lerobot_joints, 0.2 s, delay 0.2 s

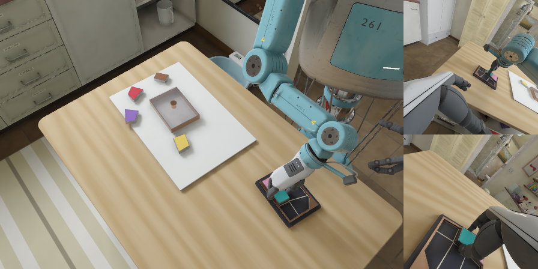R joints 36 8 -50 87 -8 -107 93, 486 -135 858, -1 -1 -100, 60 -80 0, 21, tips 15 22 124, 15 70 126, 6 45 64. L joints -1 45 -31 132 47 -46 73, 308 70 939, -21 -85 -49, -93 2 36, 96, tips 15 12 123, 21 -106 124, 4 -106 125. Torso joints 373. Base. Camera 900 -203 1667, -53 -19 -82, -33 94 0
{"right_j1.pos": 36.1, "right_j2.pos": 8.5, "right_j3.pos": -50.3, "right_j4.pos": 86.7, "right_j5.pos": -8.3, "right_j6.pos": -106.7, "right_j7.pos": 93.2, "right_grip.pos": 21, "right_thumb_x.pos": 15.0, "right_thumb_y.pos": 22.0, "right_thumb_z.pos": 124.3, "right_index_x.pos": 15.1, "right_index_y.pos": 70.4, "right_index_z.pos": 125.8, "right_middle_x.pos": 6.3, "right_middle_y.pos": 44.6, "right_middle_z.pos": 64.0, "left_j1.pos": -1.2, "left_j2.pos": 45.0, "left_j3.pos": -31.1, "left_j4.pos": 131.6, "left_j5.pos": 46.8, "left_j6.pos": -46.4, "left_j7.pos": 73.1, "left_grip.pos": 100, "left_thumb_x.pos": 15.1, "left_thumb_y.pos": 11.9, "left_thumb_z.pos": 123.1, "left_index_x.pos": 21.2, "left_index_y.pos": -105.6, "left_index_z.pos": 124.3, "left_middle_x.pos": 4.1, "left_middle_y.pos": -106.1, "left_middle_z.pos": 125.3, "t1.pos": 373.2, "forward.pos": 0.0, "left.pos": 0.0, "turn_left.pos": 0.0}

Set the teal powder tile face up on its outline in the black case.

{"right_j1.pos": 36.1, "right_j2.pos": 8.4, "right_j3.pos": -50.3, "right_j4.pos": 86.6, "right_j5.pos": -8.3, "right_j6.pos": -106.7, "right_j7.pos": 93.2, "right_grip.pos": 25, "right_thumb_x.pos": 14.9, "right_thumb_y.pos": 19.2, "right_thumb_z.pos": 124.6, "right_index_x.pos": 14.8, "right_index_y.pos": 72.5, "right_index_z.pos": 125.9, "right_middle_x.pos": 6.3, "right_middle_y.pos": 44.6, "right_middle_z.pos": 63.9, "left_j1.pos": -1.2, "left_j2.pos": 45.0, "left_j3.pos": -31.1, "left_j4.pos": 131.6, "left_j5.pos": 46.8, "left_j6.pos": -46.4, "left_j7.pos": 73.1, "left_grip.pos": 100, "left_thumb_x.pos": 15.1, "left_thumb_y.pos": 11.9, "left_thumb_z.pos": 123.1, "left_index_x.pos": 21.2, "left_index_y.pos": -105.6, "left_index_z.pos": 124.3, "left_middle_x.pos": 4.1, "left_middle_y.pos": -106.1, "left_middle_z.pos": 125.3, "t1.pos": 373.3, "forward.pos": 0.0, "left.pos": 0.0, "turn_left.pos": 0.0}
